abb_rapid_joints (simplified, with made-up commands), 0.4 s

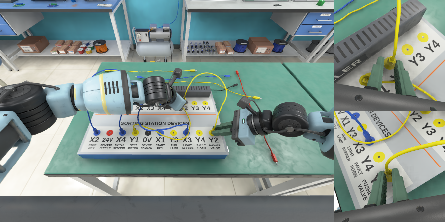R joints 95 68 -96 124 -95 34 -20, 429 -179 916, 27 64 -72, 94 -35 4, 11. L joints 98 17 -94 91 -131 47 36, 579 -64 918, 50 -48 -72, -76 -65 -10, 19. Torso joints 451. Base. Head 0 51. Camera 163 0 1360, 63 0 -78, 0 -100 0
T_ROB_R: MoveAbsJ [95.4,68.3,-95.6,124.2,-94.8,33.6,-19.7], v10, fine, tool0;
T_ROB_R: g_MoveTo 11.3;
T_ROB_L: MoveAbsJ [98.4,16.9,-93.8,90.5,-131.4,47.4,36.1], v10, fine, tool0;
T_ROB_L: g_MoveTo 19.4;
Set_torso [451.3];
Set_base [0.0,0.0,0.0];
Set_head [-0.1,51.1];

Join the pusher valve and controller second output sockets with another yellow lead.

T_ROB_R: MoveAbsJ [95.3,68.1,-95.8,124.0,-95.4,33.8,-19.4], v10, fine, tool0;
T_ROB_R: g_MoveTo 0.3;
T_ROB_L: MoveAbsJ [99.8,16.4,-93.8,88.9,-126.8,46.3,34.7], v30, fine, tool0;
Set_base [-0.1,0.0,0.0];
